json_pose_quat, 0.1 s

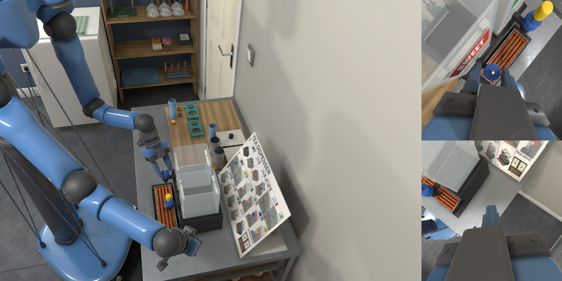R 684 -332 200, 24 52 -82, 91 -42 0, 0. L 505 -27 165, 38 -33 -87, -65 -76 0, 44. Base. Camera 785 -861 1194, -8 71 -70, 99 14 3
{"right": {"position": [0.684, -0.332, 0.200], "rotation": [0.160, -0.805, -0.514, -0.251], "gripper": 0.000}, "left": {"position": [0.505, -0.027, 0.165], "rotation": [0.090, 0.906, -0.334, 0.242], "gripper": 0.044}, "base": [0.000, 0.000, 0.000]}

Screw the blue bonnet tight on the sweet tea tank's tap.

{"right": {"position": [0.684, -0.333, 0.200]}, "left": {"position": [0.504, -0.029, 0.165], "rotation": [0.066, 0.935, -0.243, 0.250]}}
